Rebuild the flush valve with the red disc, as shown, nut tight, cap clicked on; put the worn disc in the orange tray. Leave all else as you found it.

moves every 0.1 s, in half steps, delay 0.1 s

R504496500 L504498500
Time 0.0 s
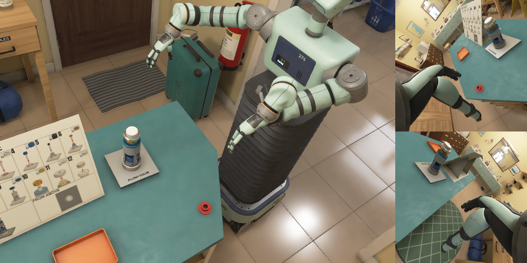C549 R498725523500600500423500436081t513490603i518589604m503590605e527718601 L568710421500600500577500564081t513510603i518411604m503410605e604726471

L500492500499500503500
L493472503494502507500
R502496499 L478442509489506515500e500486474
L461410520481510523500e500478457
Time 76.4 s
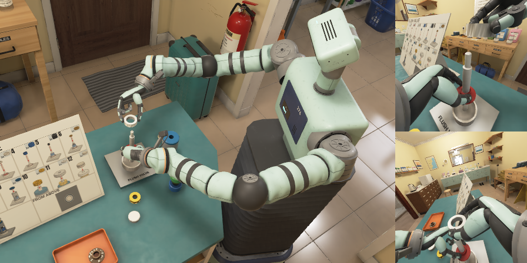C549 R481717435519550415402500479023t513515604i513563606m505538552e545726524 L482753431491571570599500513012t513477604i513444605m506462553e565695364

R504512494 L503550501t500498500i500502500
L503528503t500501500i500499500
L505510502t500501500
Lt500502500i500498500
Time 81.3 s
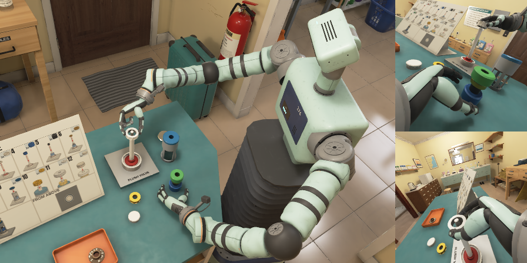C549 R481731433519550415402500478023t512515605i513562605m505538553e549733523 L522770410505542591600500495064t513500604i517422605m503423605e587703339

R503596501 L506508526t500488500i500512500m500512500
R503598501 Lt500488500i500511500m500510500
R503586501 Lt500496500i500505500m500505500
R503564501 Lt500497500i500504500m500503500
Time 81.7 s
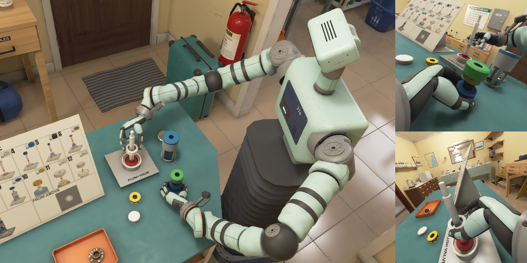C549 R481753433519550415402500478023t512515605i513562605m505538552e554742520 L523771413504542591600500495040t513488605i517435605m503435605e587705339

R503544501 Lm500501500
R503530503 Lt500491499i500506499m500503499
R503518501t501509499i500491499 Lt501485497i500509498m500505498
R501514502t500501500i500499500 Lt501484497i500510498
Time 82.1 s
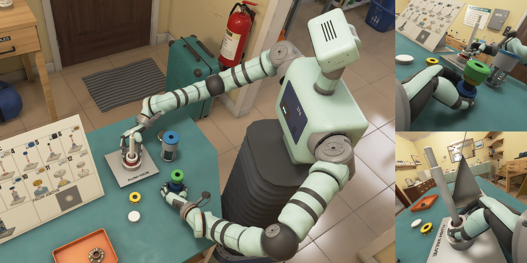C549 R482761433519550415402500478023t512515605i513563605m505538552e556744519 L523771413504542591600500495038t513487605i517436605m503436605e587705339

R501510502t500499500i500501500 Lt501483497i500511498m500507499
Rt500498500i501501500
Rt500498500i500502500 L501496504
Rt500497500i500502500
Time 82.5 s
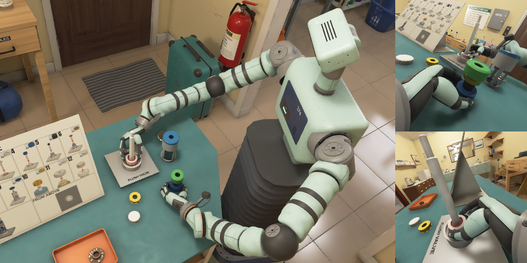C549 R481763433519550415402500479026t512512605i513565606m505538552e556744518 L523771413504542591600500495037t513487604i518437605m503436605e587705340

R503490503t500492500i500508500m500499504
R503478507t501492500i500508500m500498506
R497470520t501494500m500499507
R494464539m500500506
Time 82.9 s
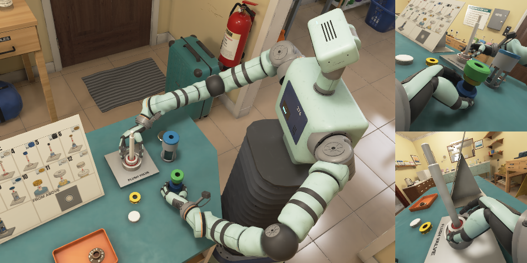C549 R481759435518550415402500479037t512505605i513573606m505536558e556744520 L523771413504542591600500495037t513487604i518437605m503436605e587705340

R494460554t501495500i500506500m500500504
R497460562497498499500t500491500i500510500m500500503
R512464564490494497500
R537470561486490497500
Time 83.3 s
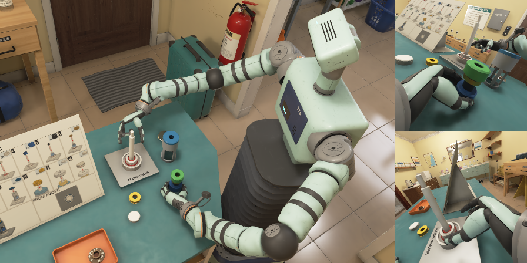C549 R481751448520547414403500477049t513497605i513582606m505536562e556742530 L523771413504542591600500495037t513487604i518437605m503436605e587705340

R560478554483486494500e540526547
R581488545480484493500
R588494536478484494500
R588500525478486494500
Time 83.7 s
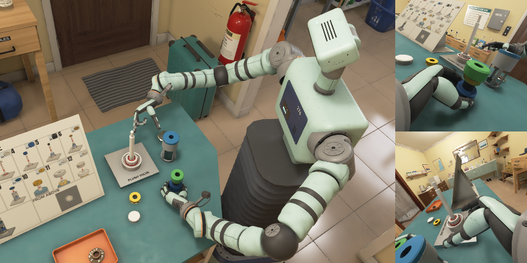C549 R497748458531534411405500468051t512496605i513583606m505536562e568749541 L523771413504542591600500495037t513487604i518437605m503436605e587705340

R575504515483488496500
R553502509490492497500
R529500503495496498500
R513500501
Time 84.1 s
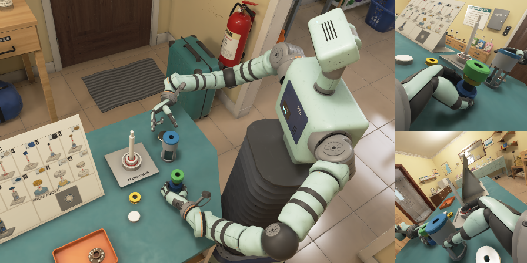C549 R509749460536526410407500463051t512496605i513583606m505536562e576754546 L523771413504542591600500495037t513487604i518437605m503436605e587705340

hold
hold
hold
L502488499
L503476501
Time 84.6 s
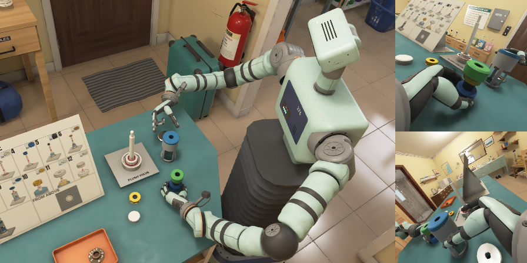C549 R509749460536526410407500462051t512496605i513583606m505536562e577754546 L523771413504542591600500495037t513487604i518437605m503436605e587705339

L500468506
L497462514
L493452520501498502500
L491446525
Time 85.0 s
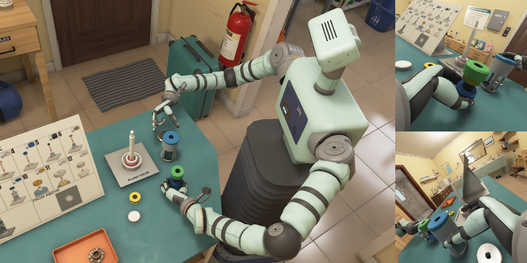C549 R509749460536526410407500462051t512496605i513583606m505536562e577754546 L522764415504542591600500496037t512487604i518437605m503436605e588701338

L490444528500496500500
L488444529500496500500
L485444527500496500500e498494501
L483444528501496502500e504512499
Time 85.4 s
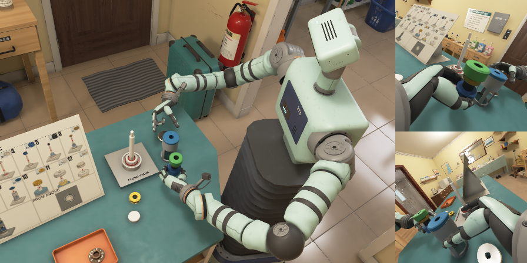C549 R509749460536526410407500462051t512496605i513583606m505536562e577754546 L519753421501542591600500498037t512487604i518437605m503436605e588699338

L483444528501496502500e513548499
L482446524500496500500e513564501
R502496499 L480446521502494499500e502546510
L477444522503494501500
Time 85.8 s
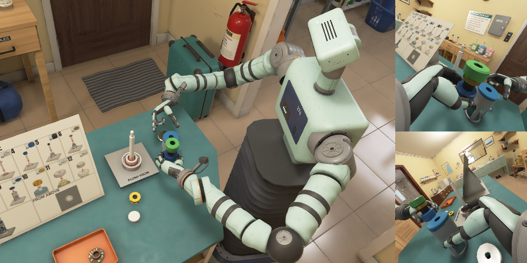C549 R509749460536526410407500462051t512496605i513583606m505536562e577754546 L514741427499542591600500502037t512487604i518437605m503436605e590709338

L474444521501494502500
L472448522
L469448519500496500500
L467450515500494500500
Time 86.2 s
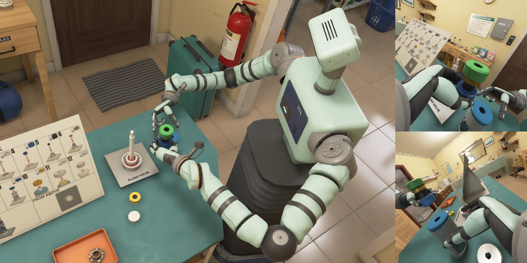C549 R509749460536526410407500462051t512496605i513583606m505536562e577754545 L507730431496542591600500505037t512487604i518437605m503436605e585707342

L466450511501494502500
L463452510501494502500t503483497m500507498
L457456506500494500500
L454460503500496500500
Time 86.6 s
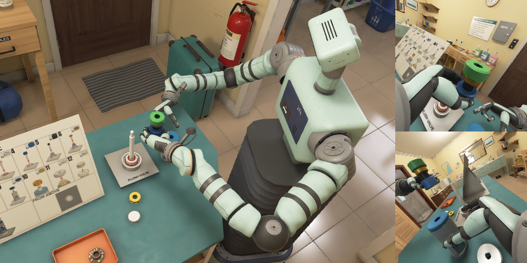C549 R509749460536526410407500462051t512496605i513583606m505536562e577754545 L498720434492542590600500509037t513487604i518437605m503436605e579703347

L452468498501496502500
L450478494501494502500
L455494490
L463510489500496500500
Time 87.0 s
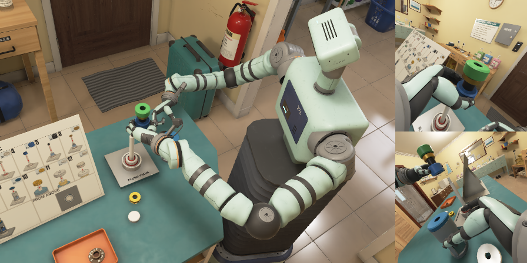C549 R509749460536526410407500462051t512496605i513583606m505536562e577754545 L487714433489542590599500512037t514487604i518437605m503437605e573700352

L479516491
L491516495
L499510496t500483497
hold
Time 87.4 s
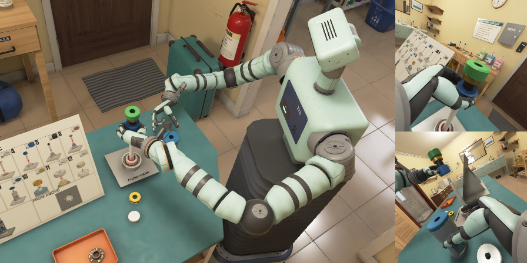C549 R509749460536526410407500462051t512496605i513583606m505536562e577754545 L482719431488542590599500513037t514487604i518437605m503437605e572703354

L504496500
L504496500498500501500
hold
Rm500500504
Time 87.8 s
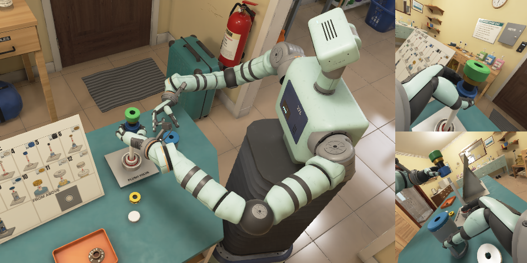C549 R509749460536526410407500462051t512496605i513583606m505536562e577754545 L482719431488542590599500513037t513487604i518437605m503437605e572703354

Rt500498499i502503499m499502517
Rt500495499i504505499m498520535
Rt500494498i505506498m498546538
Rm499546526
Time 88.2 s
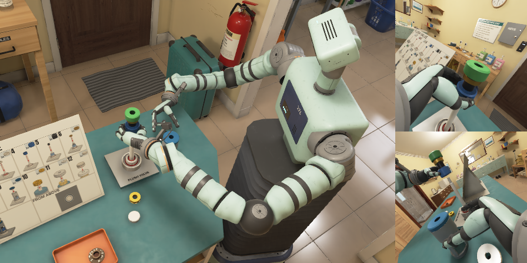C549 R509749460536526410407500462059t512493604i515587605m504543588e577754545 L482719431488542590599500513037t513487604i518437605m503437605e572703354

Rm500533511
Rm500518501
Ri500503499
hold
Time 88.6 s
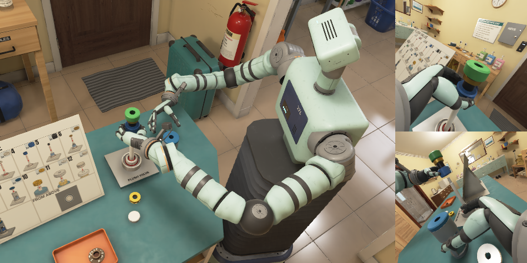C549 R509749460536526410407500462081t512490603i518586605m503586606e577754545 L482719431488542590599500513037t513487604i518437605m503437605e572703354

hold
hold
hold
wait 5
R506498493t500506502i500496501m500497500 L503506501
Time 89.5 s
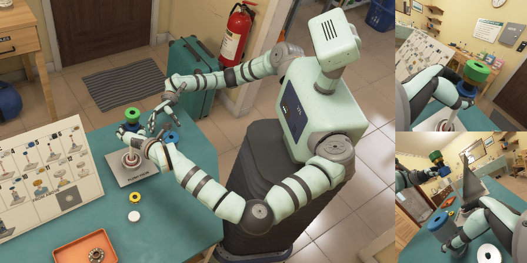C549 R509749460536526410407500462081t512490603i518588604m503589606e577754545 L482719431488542590599500513037t513487604i518437605m503437605e572703354

R510502483i500495501m500495500 L503518501499500503500
R514506471i500495501 L502526499
R518508463i500499499m500496499 L502530499
R520508458t500505501i500504499m500501500 L504524500
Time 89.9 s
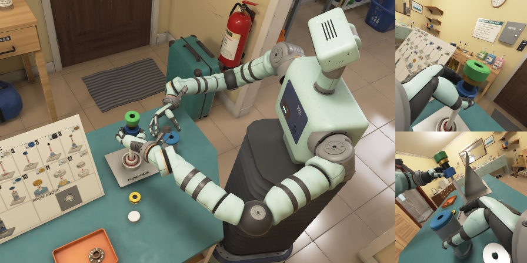C549 R511751454536526410407500462074t512495605i517580607m503584605e577755543 L482725431488542590599501513037t513487604i518437605m503437605e572707355

R521508460t500501500m500499500 L504516500
R517506467t500506499i500500498m500494500 L504512500
R512502480t500509499i500493499m500488500 L503512501
R507500491t500510499i500491499m500488500 L503518501
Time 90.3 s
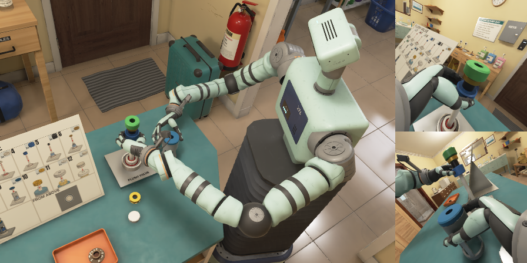C549 R514753447536526410407500462065t513501605i517579606m503579605e578757539 L482729431487543590599501513037t513487604i518437605m503437605e573710356

Rt500504500i500491499m500493500 L503526501
Rt500505500i500496500m500495500 L504532500
Rt500502500i500499500m500499500 L504540500
Rt500509500i500498501m500499500 L503558501
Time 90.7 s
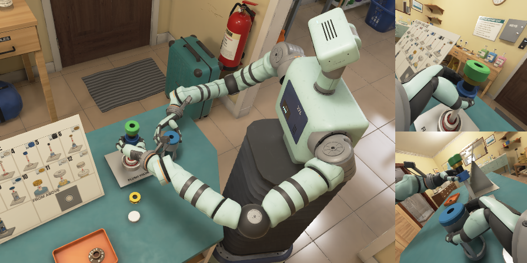C549 R515753447536526410407500462055t513505604i517573605m503573605e578757539 L482737431488542590599501513037t513487604i518437605m503437605e574715357

Rt501515499i500493500m500497499 L503572501
Rt501519498i500489499m500494499 L503574501
Ri500489499m500493499 L503570501t500487498i499508499m501505499
R502496499i500489499m500492499 L504552500t500496500i500503500m500502500
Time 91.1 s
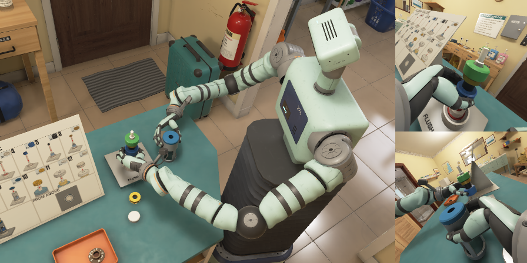C549 R515753447536526410407500462052t513508604i518573605m503574605e578757539 L482754431488542590599501513037t513487604i517437605m503437605e576728363

R502494499 L504530500t500501500i500499500m500499500
R502484499 L503510501t500501500m500499500
R503468501 Lt500502500i500498500m500498500
R499442498e478486504 Lt500502500i500498500m500497500
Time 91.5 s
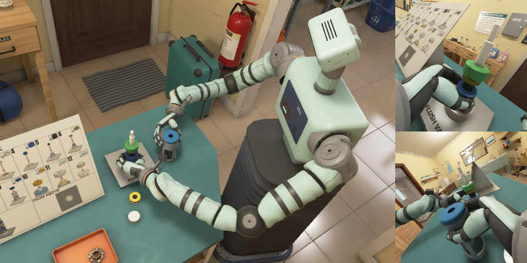C549 R515750447536526410407500462052t513508604i518572605m503573605e577756540 L482758431487542590599501513041t512489605i517435605m503435606e577731365

R494418496500502500500e465476503 Lt500505500i500494500m500494500
R486404493500506500500e454466503 Lt500510500i500489500m500489500
R478396489500508500500e446458500 L503496497t500508500m500490500
R473394487500508500500e441452491 L505490485
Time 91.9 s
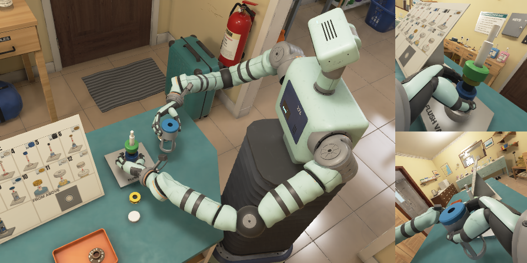C549 R511730445533526409406500466052t513508604i518572605m503573605e567749541 L482758431487543590599501513058t512497605i517426605m503426606e577731365

R468396485500508500500e439448483 L508482471i500497500
R462398481498508501500 L511474452
R455402479498508501500 L511468442498500501500t500498500i500503500m500503500
R447408476500508500500 L510476451490498497500t500496500i500504500m500505500e507468463
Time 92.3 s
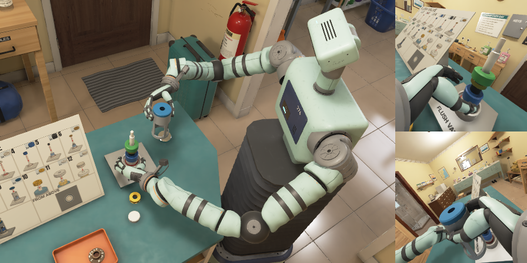C549 R502708441528526407404500471052t513508604i518572605m503573605e554736536 L483754422487543589599502514062t512498605i517423605m503423606e580729358

R442416474501510502500 L509488464483496494500i500504500e497450467
R440436472499510503500 L509496475474496493500t500499500i501500500m500500499e489438472
R440460474498508501500 L510498481467496492500t500496500i500503500m500501500
R449492479500506500500 L509502484466494490500t500499500i500502500m500501500
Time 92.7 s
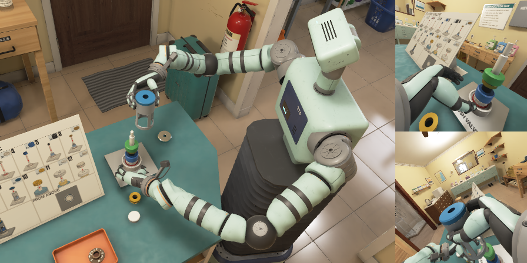C549 R488694435523526406403500477052t513508604i518572605m503573605e544724527 L484754415487560579599499517056t512495605i518427605m503427605e579716351

R464516484 L509502484466494490500t500497500
R480528493500504500500 L509504486464494491500t501490500i500506500m500505500
R494526496 L507502486464494491500t500498500i500502500m500501500
R500514500 L507504486464494491500t500501500i500499500
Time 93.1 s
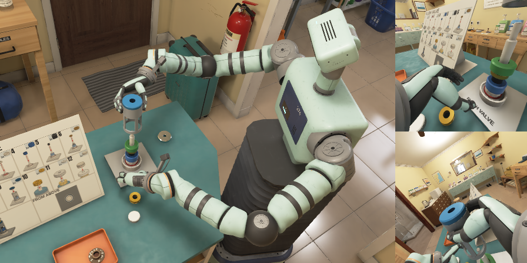C549 R482699432521526406402500479052t513508604i518572605m503573605e544725523 L486756410488579560597498522045t513488605i518432605m503430605e576708350

L508506488465494493500m500498500
L508506488465494493500
L507506486464494491500
L507508486464494491500
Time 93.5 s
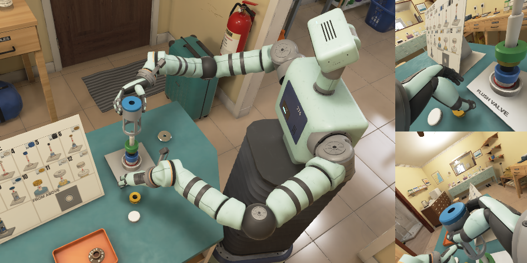C549 R482700433520526406402500479052t513508604i518572605m503573605e544725523 L487759406491593536596498527051t513492605i518429605m503428605e573703353

L506508489464494491500
L506508489464494491500
L506508489466494490500
L507510486471494492500
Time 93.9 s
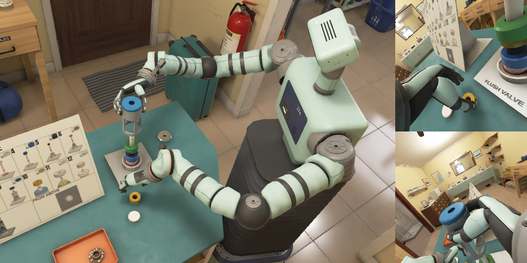C549 R482700433520526406402500479052t513508604i518572605m503573605e544725523 L488762402497599510595499532051t513493605i518429605m503428605e569700359

L507508486479496496500
L505504491488498498500
hold
hold
